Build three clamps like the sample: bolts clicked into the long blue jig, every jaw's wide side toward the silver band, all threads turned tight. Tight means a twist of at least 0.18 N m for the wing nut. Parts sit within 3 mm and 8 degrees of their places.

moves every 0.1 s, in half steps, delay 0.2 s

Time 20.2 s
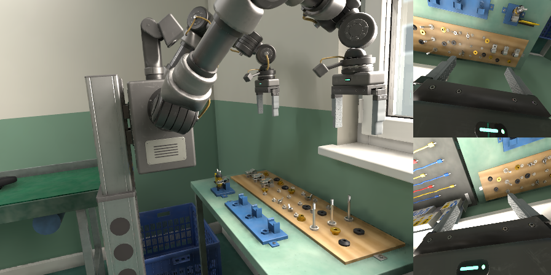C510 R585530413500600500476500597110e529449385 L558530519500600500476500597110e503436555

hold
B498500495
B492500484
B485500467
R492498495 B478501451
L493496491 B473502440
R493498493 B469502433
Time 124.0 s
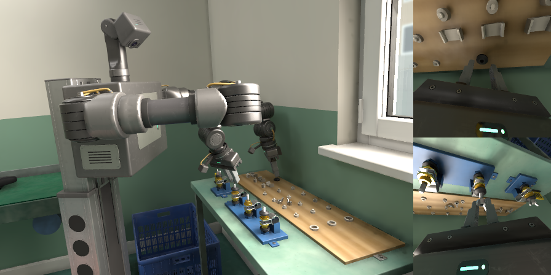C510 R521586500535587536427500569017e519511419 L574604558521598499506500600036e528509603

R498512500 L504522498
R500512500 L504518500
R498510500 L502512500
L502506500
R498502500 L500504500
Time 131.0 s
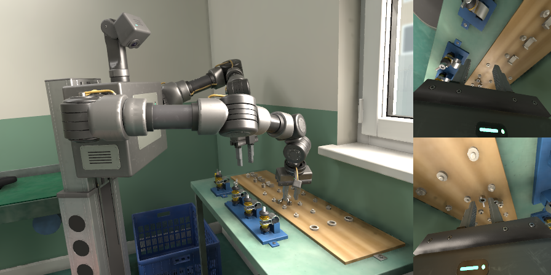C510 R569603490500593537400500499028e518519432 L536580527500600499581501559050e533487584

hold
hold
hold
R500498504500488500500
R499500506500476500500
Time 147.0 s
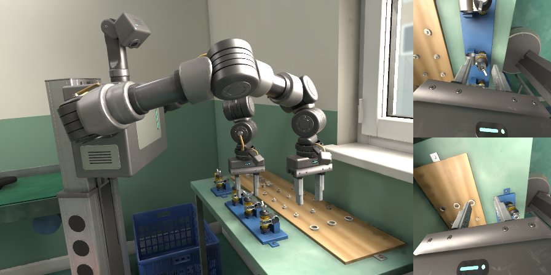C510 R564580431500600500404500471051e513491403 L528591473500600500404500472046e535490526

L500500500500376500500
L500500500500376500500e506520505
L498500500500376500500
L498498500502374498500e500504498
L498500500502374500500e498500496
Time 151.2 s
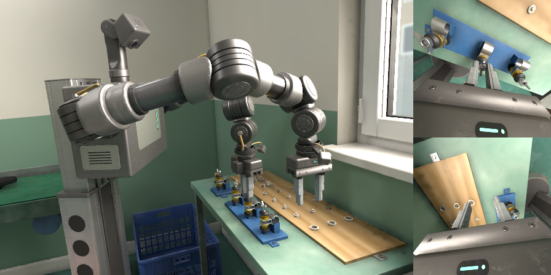C510 R564580431500600500404500471051e513491403 L528590473500600500527500404017e533486524

L500502500500624500500e485476485
L500502500500622500500e491486489
L500502500500624500500
L500502498500622500500e498498498
L500502498500622500500e502504502
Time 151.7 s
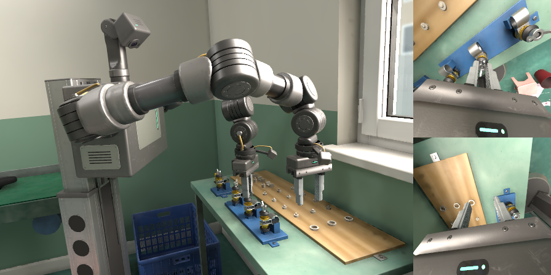C510 R564580431500600500404500471051e513491403 L528590473500600500432500426017e530481521

L500502500500622500500
L500502500500624500500e504504504
L498502498500624500500
L500502498500624500500e506508505
L500502498500624500500
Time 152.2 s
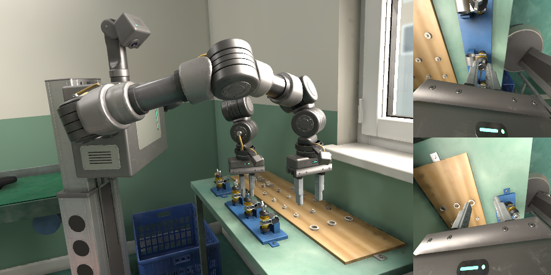C510 R564580431500600500404500471051e513491403 L528591473501600500402501519017e530481521

L500502500500622502500e504506504
L498502500500624500500
L498502500500622500500
L498502500500618500500
L498502498500588502500
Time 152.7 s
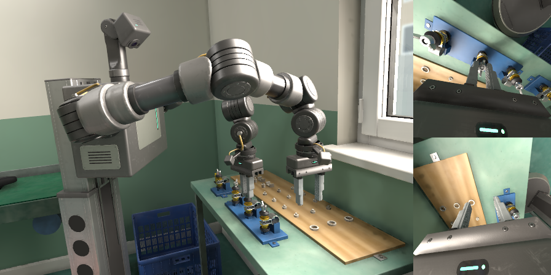C510 R564580431500600500404500471051e513491403 L528591473500600500476500597017e529480520

L500502500500554502530
hold
L498502500500498500500
L500502498500454500500
L500500498500412500500
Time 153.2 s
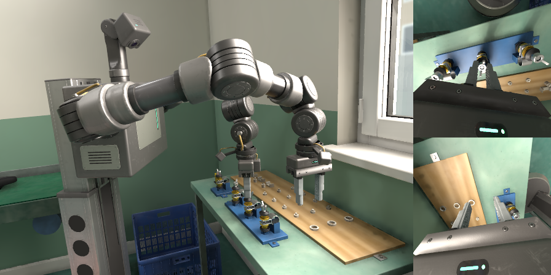C510 R564580431500600500404500471051e513491403 L528591473499600500519500598032e528478519

L500498500500384500500
L500500502500378500500
L500500500500376500500
L500500500500374500500
L500498500500374500500
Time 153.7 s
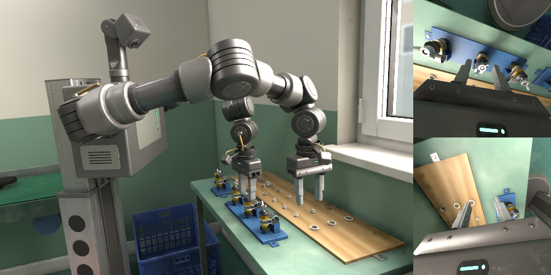C510 R564580431500600500404500471051e513491403 L528591473500600500444500583047e532484523

L500500500500374500500
L500500500500376500500
L500500500502376500500e508522505
L500500500502376500500
L500500500500376498500
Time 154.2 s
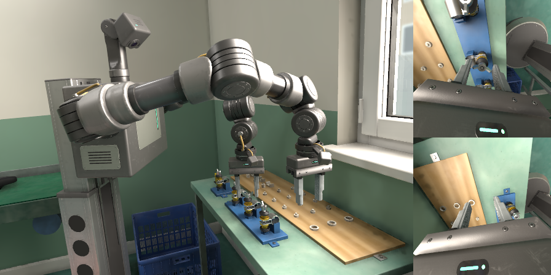C510 R564580431500600500404500471051e513491403 L528591473500600499400500492047e535490526

L498500500500376498500
L500500502500376500500
L500500500500376500500e506522505
L500500500500376500500e504512504
L498500500500376500500e498500496
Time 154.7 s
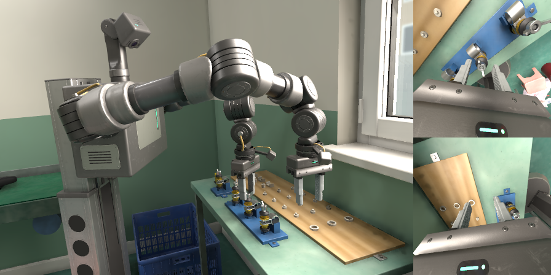C510 R564580431500600500404500471051e513491403 L528591473500600500456500410047e537497528

L500500500500376500500
L500498500500376500500e497494494
L500500500500374500500e498496498
L500498500500376500500e498496498
L498500500500374500500e500498500
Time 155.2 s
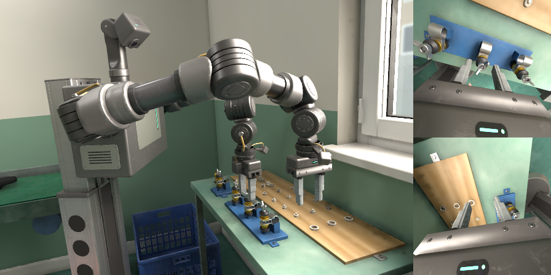C510 R564580431500600500404500471051e513491403 L528591473500600500555500416047e537496527

L500500500500376500500
L500500500500374500500e500498500
L498500502500376502500e500498502
L500498500500376500500
L498500500500376500500
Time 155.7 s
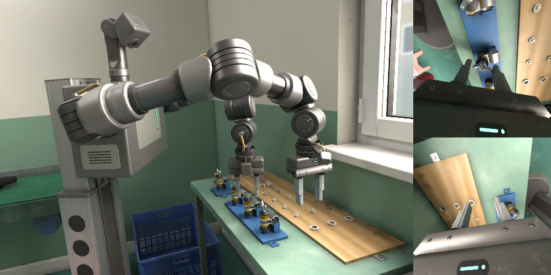C510 R564580431500600500404500471051e513491403 L528591473500600500600500505047e537496527

L500500500500380500500e504514504
L500500502500408500500e498494498
L500500500500442500500
L498500500500476500500
L500500500500492500500
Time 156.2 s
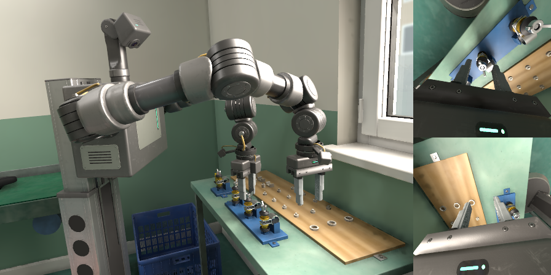C510 R564580432500600500404500471051e513491403 L528591473500600500557500582047e537498528

hold
L500500500500500500460
L500500500500500500460
L500498500500500500460
L500498500500500500469
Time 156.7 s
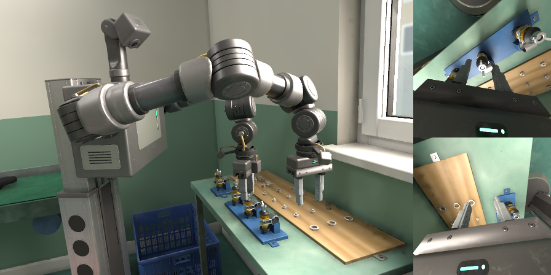C510 R564580431500600500404500471051e513491403 L528591473500600500552500586038e537498528

hold
hold
hold
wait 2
L498500500500546500500e496484496
L498500500500594500500
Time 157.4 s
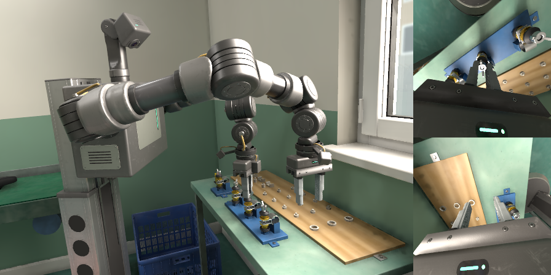C510 R564580431500600500404500471051e513491403 L528591473500600500552500586017e537498528

L498502500500622500500
L498502500500624500500e491474489
L500502500500624502500
L500502500500624502500
L500502500500624500500e489476487
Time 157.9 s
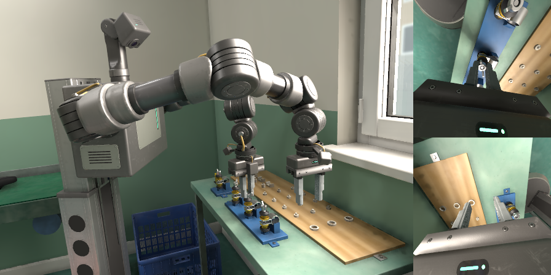C510 R564580432500600500404500471051e513491403 L528591473500600500597500522017e535492526

L498502500500624500500
L498502500500626500500
L500502500500626500500e487474485
L500502500500626500500
L500502500500626500500
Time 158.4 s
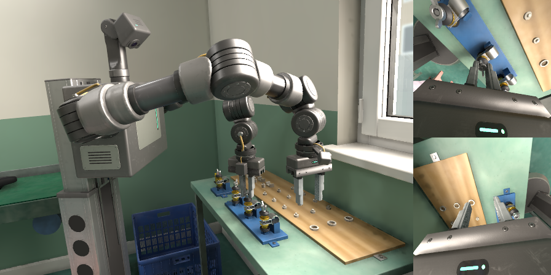C510 R564580431500600500404500471051e513491403 L528591473500600500569500428017e533486523

L500502500500626500500e485476485
L500502500500626500500e493488493
L500502500500626500500
L500502500500624500500e500502500
L500502500500626500500e500502498
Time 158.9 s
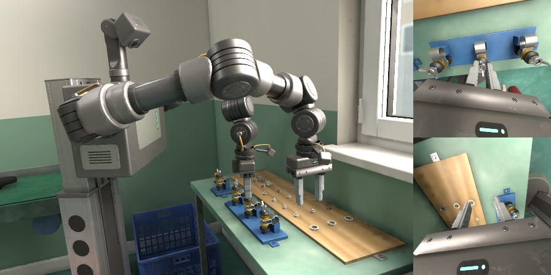C510 R564580431500600500404500471051e513491403 L528591473500600500472500404016e530481521

L500502500500626500500
L500502498500626500500e500502498
L500502498500624500500
L500502500500624500500e505508507
L500502500500626500500
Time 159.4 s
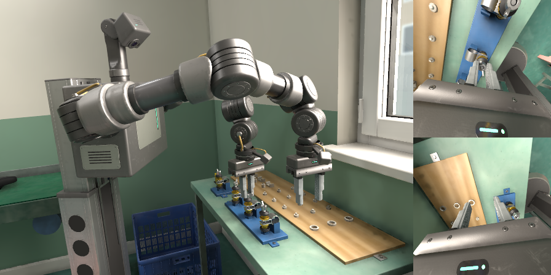C510 R564580431500600500404500471051e513491403 L528591473500600500403500476016e530481521

L500502500500626500500e504508502
L500502498500626500500
L498502500500624500500e504508502
L498502500500624500500
L498502500500624500500
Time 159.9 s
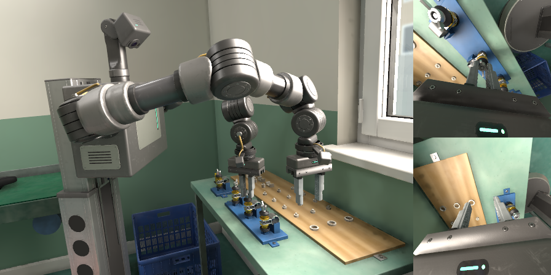C510 R564580432500600500404500471051e513491403 L528591473500600500438500579017e530481521

L498502498500618500500
L498502498500592500500
L500502500500556502530
hold
L500502500500498500500
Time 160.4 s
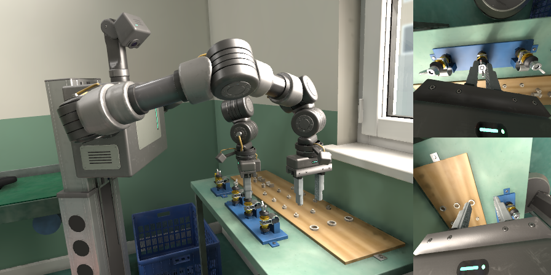C510 R564580431500600500404500471051e513491403 L528591473500600500513500599017e528478519

L500500500500454500500
L500498500500412500500
L500500500500384500500
L500500500500378500500
L500500500500376500500
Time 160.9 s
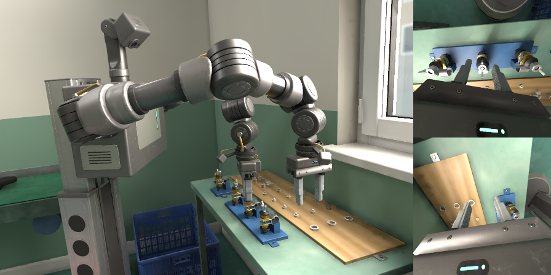C510 R564580431500600500404500471051e513491403 L528591473499600500482500598047e530481521

L500498500500376500500
L500500500500376500500e509520509
L500500500500376498500
L500500500502374500500
L498500500500374500500
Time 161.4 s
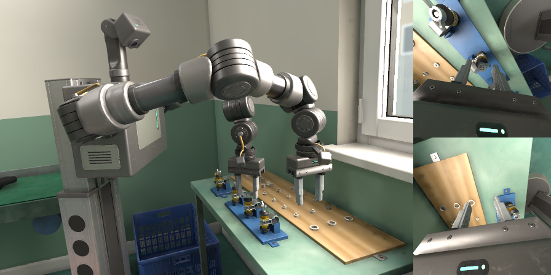C510 R564580431500600500404500471051e513491403 L528591473500600499406500535047e533487524

L500500500500376500500
L500500500500376500500
L500498500500376500500
L500500500500376500500e506520505
L500500500500376500500
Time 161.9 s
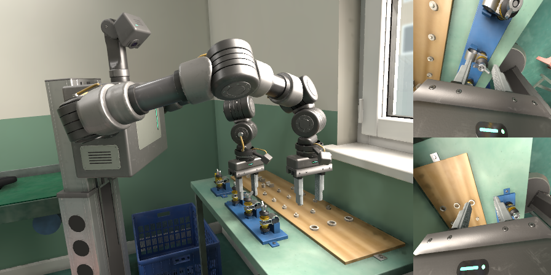C510 R564580431500600500404500471051e513491403 L528591473500600500423500436047e536494527

L500500500500374500500
L498500500502376500500e500504498
L498500500502376500500
L500498500500376498500e497494494
L498500500500374500500e500494502
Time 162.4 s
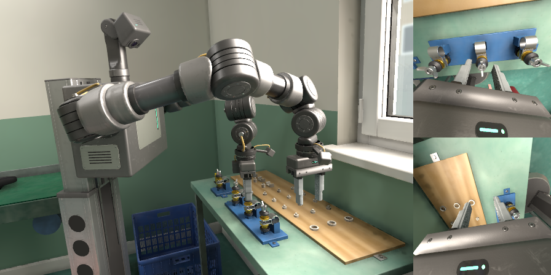C510 R564580432500600500404500471051e513491403 L528591473500600500515500401047e537497527

L500498500500376500500
L500500500500374500500e500498500
L500500500500376500500e500502500
L500500500500376500500e500500500
L498500500500374500500e500500500
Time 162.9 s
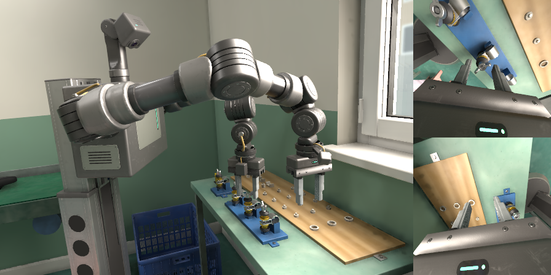C510 R564580432500600500404500471051e513491403 L528591473500600500593500464047e537497527

L500498500500374500500
L500500500500376500500e505514509
L500500502500382500500
L500500502500410500500
L500500500500444500500e500498500
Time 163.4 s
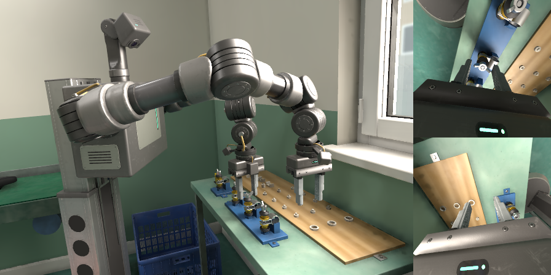C510 R564580431500600500404500471051e513491403 L528591473500600500579500562047e537499528

L500500500500474500500
hold
hold
L500500500500502500460
L500500500500502500460
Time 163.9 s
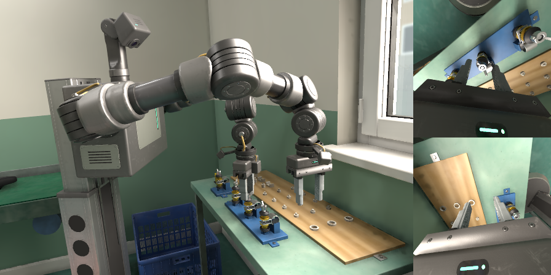C510 R564580431500600500404500471051e513491403 L528591473500600500552500586047e537499528

L500500500500500500460
hold
hold
hold
hold
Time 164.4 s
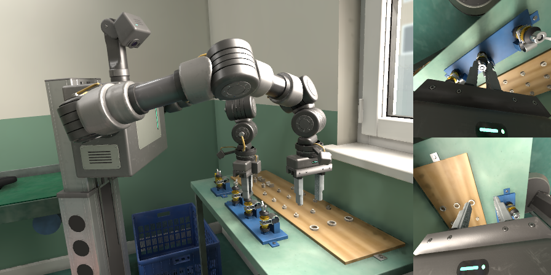C510 R564580432500600500404500471051e513491403 L528591473500600500552500585017e537499528

hold
L498500500500546500500
L498500500500592500500e495480493
L498502500500622500500
L500502500500624500500
L500502500500624500500e491472489
L500502500500624500500
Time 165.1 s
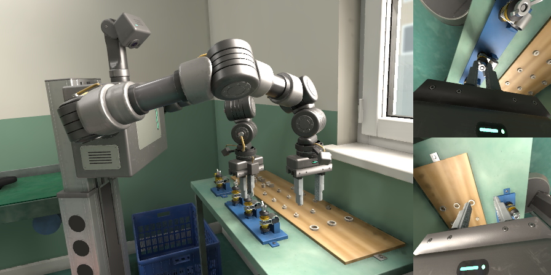C510 R564580431500600500404500471051e513491403 L528591473500600500595500532017e536495527

L498502500500624500500
L500502500500626500500
L500502500500626500500e487472485
L500502500500624500500
L498502500500624500500
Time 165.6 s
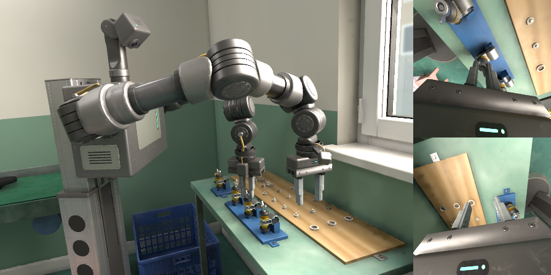C510 R564580432500600500404500471051e513491403 L528591473500600500576500435017e534489524

L500502500500626500500
L500502500500626500500e486476483
L500502500500624500500
L498502500500624500500e493490491
L500502500500624500500
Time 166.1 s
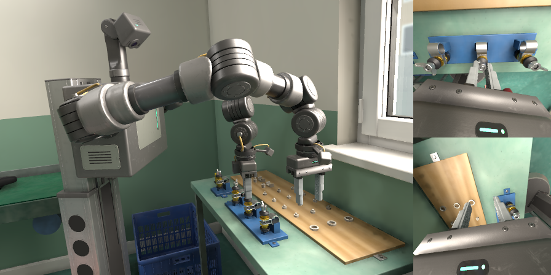C510 R564580432500600500404500471051e513491403 L528591473501600500482500402017e531482521

L500502500500626500500e500502498
L500502500500626500500e500502498
L498502500500624500500
L500502500500626500500e500502500
L500502500500626500500e500504498
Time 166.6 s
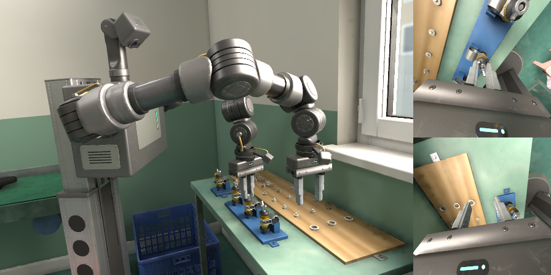C510 R564580431500600500404500471051e513491403 L528591473500600500406500465017e530481521

L500502500500626500500e506510505
L500502500500624500500
L500502500500624500500e502506500
L500502498500624500500
L500502500500626500500e504508502
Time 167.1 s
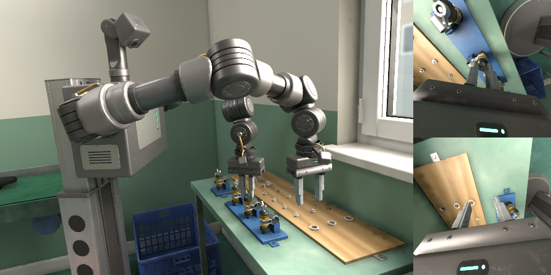C510 R564580432500600500404500471051e513491403 L528591473500600500423500563017e530481521

L498502500500626500500
L500502500500620500500
L500502500500590500500
L500502498500556500530
L500502500500524500500
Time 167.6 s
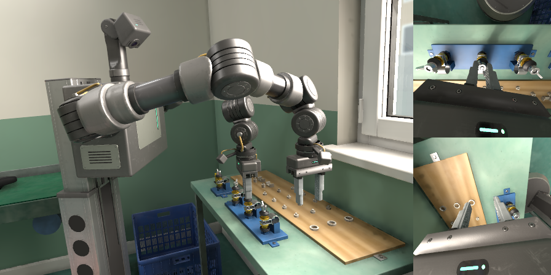C510 R564580432500600500404500471051e513491403 L528591473500600500508500600017e529480520

L500502500500498500500
L500502500500454500500
L500500498500412500500
L500498500500384500500
L500498500500376500500
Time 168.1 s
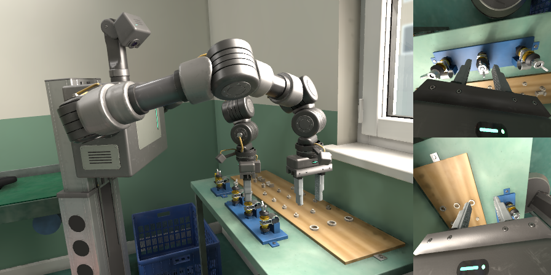C510 R564580431500600500404500471051e513491403 L528592473500600500491500600047e530481520

L500500500500374500500
L500500500500376500500
L500500500500376498500
L500500500500376498500
L500500500500376500500e507522507
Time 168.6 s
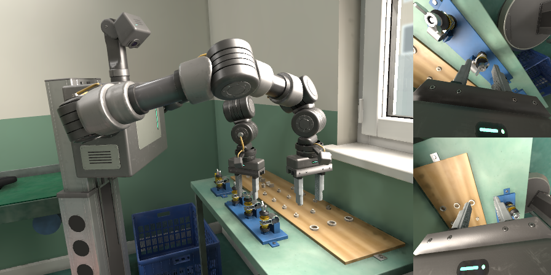C510 R564580431500600500404500471051e513491403 L528592473500600500406500534047e534488524

L500500500500376500500
L500500500500376500500
L498500500500376500500
L500500500500374500500
L500500500500376500500
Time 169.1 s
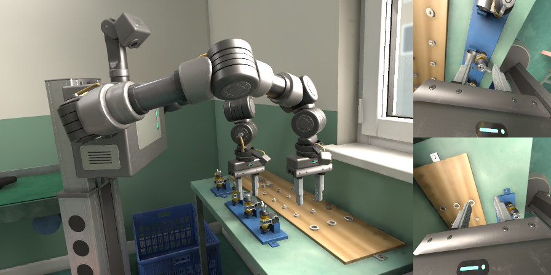C510 R564580431500600500404500471051e513491403 L528592473500600500417500444047e536494527

L500498500500376500500e502514500
L498500500500376500500e498498496
L500498500500374500500
L498500500500374500500e498494498
L500500502500374500500e498496498
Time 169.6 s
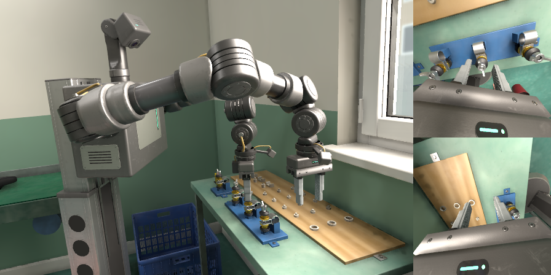C510 R564580431500600500404500471051e513490403 L528591473500600500505500400047e537497528

L500498500502376500500
L500500500500376500500e498500496
L500500500500376500500
L500498500500376500500e502500504
L498500502500374500500e500500500
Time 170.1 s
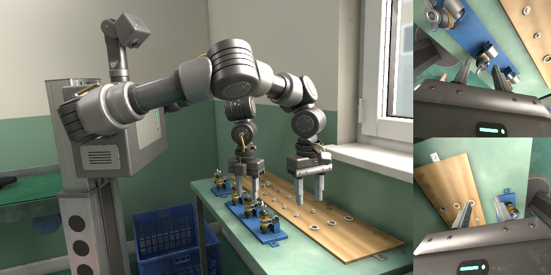C510 R564580431500600500404500471051e513491403 L528591473500600500589500455047e537497527

L500500500500376500500
L498500500500378500500e500498500
L500500500500374500500e500494502
L500498500500382500500
L500498500500410500500
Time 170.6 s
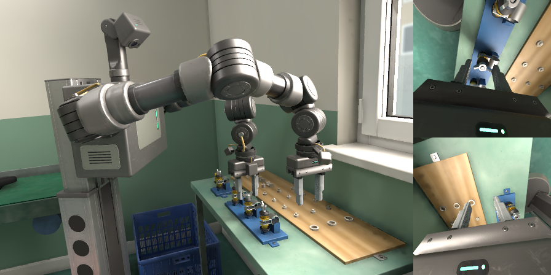C510 R564580431500600500404500471051e513491403 L528591473500600500584500554047e537497527

R500498500 L500500500500444500500
L500502500500474500500
L500500500
hold
L500500500500500500460
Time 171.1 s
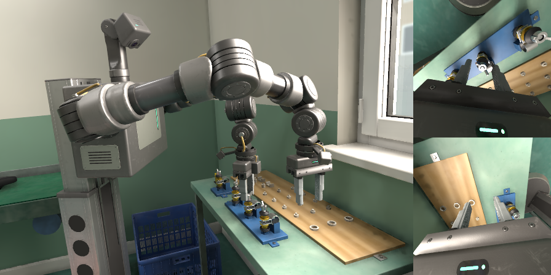C510 R564580431500600500404500471051e513491403 L528591473500600500552500586047e537500528

L500500500500500500460
L500500500500500500460
L498500500500500500470
hold
hold
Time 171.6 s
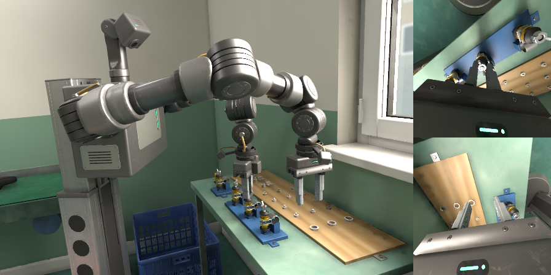C510 R564580431500600500404500471051e513491403 L528591473500600500552500586017e537500528

hold
hold
L498500500500546500500
L498500500500592500500e495478493
L498502500500620502500
L498502500500622502500
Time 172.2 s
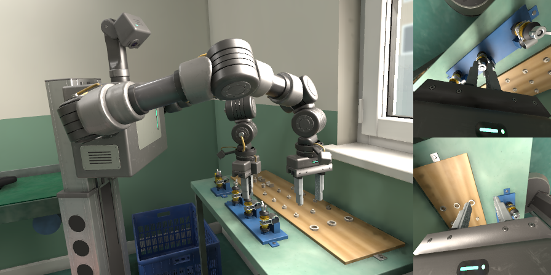C510 R564580431500600500404500471051e513491403 L528591473500600500573500568017e537498528

L498502500500624500500e491476487
L498502500500624500500
L498502500500624500500e489472487
L500502500500624500500
L500502500500622500500
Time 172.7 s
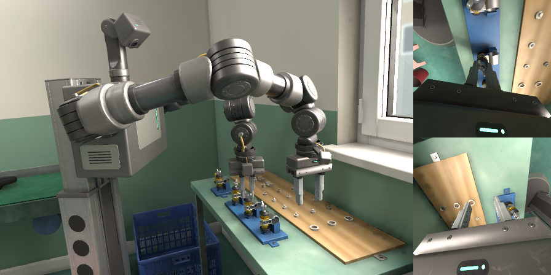C510 R564580431500600500404500471051e513491403 L528591473500600500596500473017e535491525

L500502500500624500500e487474485
L500502500500624500500
L500502500500622500500
L500502500500624500500e486476483
L500502500500624500500
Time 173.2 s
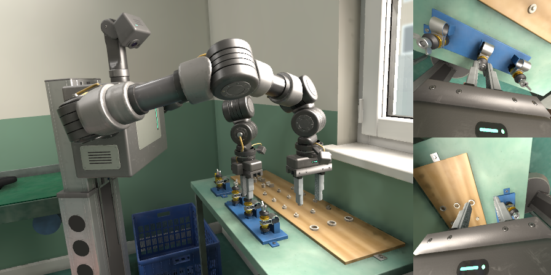C510 R564580431500600500404500471051e513491403 L528591473500600500517500401017e532485523

L500502500500624500500e495492493
L500502500500618500500
L500502500500588500500
L500502498500556500500
L500502498500528500500
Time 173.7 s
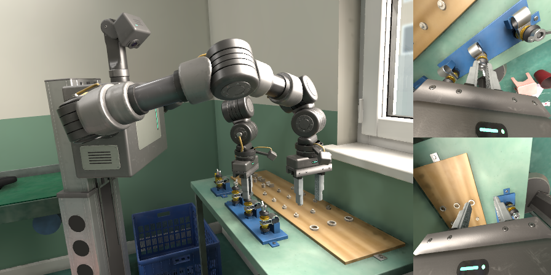C510 R564580431500600500404500471051e513491403 L528591473500600500438500422017e530482521

hold
hold
hold
L500502500500502500510
L500502500500502500507
hold
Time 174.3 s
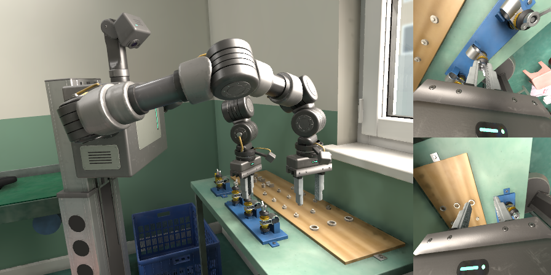C510 R564580431500600500404500471051e513491403 L528591473500600500429500429017e530481520

hold
L500492500500492500500
L500478500500478500500
L500472500500462500500
L500482500500448500500
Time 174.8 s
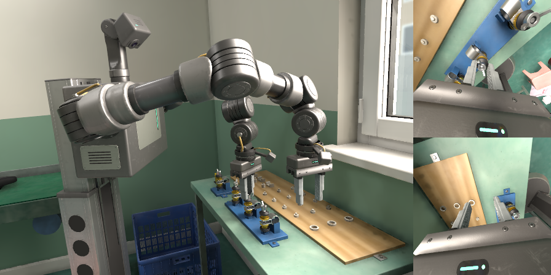C510 R564580431500600500404500471051e513491403 L528590473500600500433500426024e530481521

L500494500500438500500
L500500500500434500500
L500500500500448500500
L500500500500472500500
L500500500
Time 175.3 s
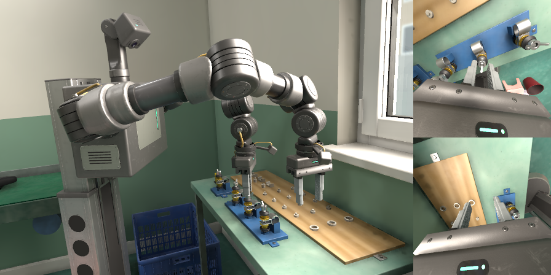C510 R564580431500600500404500471051e513491403 L528588473500600500474500403024e532482523

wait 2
L500500502500500500489
L498500502
L498502502
L498504500
L500506500
